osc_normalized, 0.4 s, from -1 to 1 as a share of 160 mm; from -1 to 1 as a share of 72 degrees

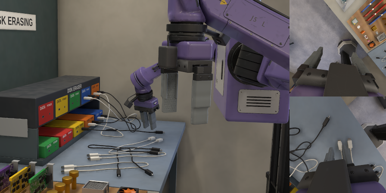R 361 -371 921, -16 -23 -96, -82 58 0, 28. L 256 523 1161, 0 0 -100, 48 -88 0, 94. Base. Camera 281 1201 1292, 7 -99 -16, -100 -7 2

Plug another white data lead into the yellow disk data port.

[-0.010, 0.016, -0.044, 0.000, 0.000, 0.000, 0.41, 0.000, 0.000, 0.000, 0.000, 0.000, 0.000, -1.00, 0.000, 0.000, 0.000]
